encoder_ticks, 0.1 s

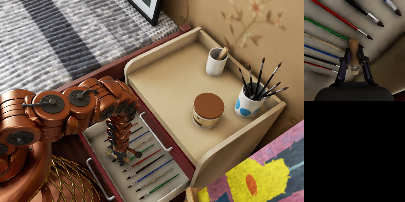R joints 30 37 -15 19 -99 3 -13, 435 -43 36, -4 -1 -100, -94 -35 4, 19. Torso joints 446. Camera 113 -528 1369, 41 38 -83, 69 -72 1
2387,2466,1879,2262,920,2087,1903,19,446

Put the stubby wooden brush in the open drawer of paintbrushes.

2380,2470,1887,2259,918,2088,1895,0,446
